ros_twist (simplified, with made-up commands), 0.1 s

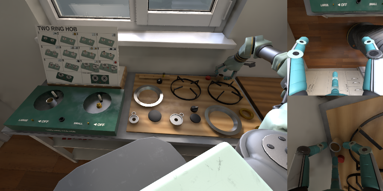R 440 -752 62, 30 -16 -94, -34 90 -26, 48, tips 0 -32 147, 28 16 147, -28 16 146. L 419 369 286, 0 0 -100, 0 -100 0, 142, tips 0 82 147, 71 -41 147, -71 -41 147. Base. Head -25 49. Camera 95 -35 559, 59 -28 -75, -43 -90 0

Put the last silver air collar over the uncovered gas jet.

right_twist: {linear: {x: -0.002, y: 0.006, z: -0.077}, angular: {x: 0.00, y: 0.00, z: 0.00}}
right_gripper: {position: 0.047}
right_thumb: {thumb_x: 0.000, thumb_y: 0.000, thumb_z: 0.000}
right_index: {index_x: 0.000, index_y: 0.000, index_z: 0.000}
right_middle: {middle_x: 0.000, middle_y: 0.000, middle_z: 0.000}
left_twist: {linear: {x: 0.005, y: 0.001, z: -0.002}, angular: {x: 0.00, y: 0.00, z: 0.00}}
left_gripper: {position: 0.142}
left_thumb: {thumb_x: 0.000, thumb_y: 0.000, thumb_z: 0.000}
left_index: {index_x: 0.000, index_y: 0.000, index_z: 0.000}
left_middle: {middle_x: 0.000, middle_y: 0.000, middle_z: 0.000}
cmd_vel: {linear: {x: 0.000, y: 0.000}, angular: {z: 0.00}}
head: {pan: 0.00, tilt: 0.00}
